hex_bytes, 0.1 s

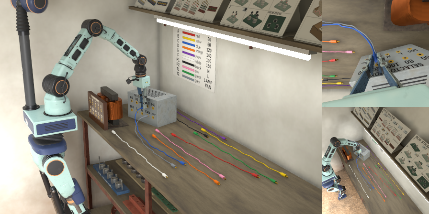R -110 835 2567, 6 100 5, -68 0 73, 13. Base. Camera 966, 0 31 95, 100 1 0

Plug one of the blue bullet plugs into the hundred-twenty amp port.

7F08017FF800800800FFC800800800
